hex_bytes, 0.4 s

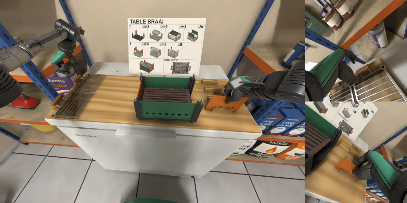R 279 317 311, 1 99 14, 9 -14 99, 0, tips 15 41 123, 24 51 126, 6 52 125, -10 40 62, -21 40 56. L -427 324 535, 4 100 -1, 99 -4 -9, 48, tips 15 -15 124, 24 -78 125, 7 -78 125, -10 -40 66, -21 -39 59. Base. Head 5 36. Camera 400, -1 72 69, 100 2 0

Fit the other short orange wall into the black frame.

8248306CF7FF7FF774FF58008008008008008008008008008018007E17FB7F67F380080080080080080080B800800800800800800800800800800800800800800800800800800800800
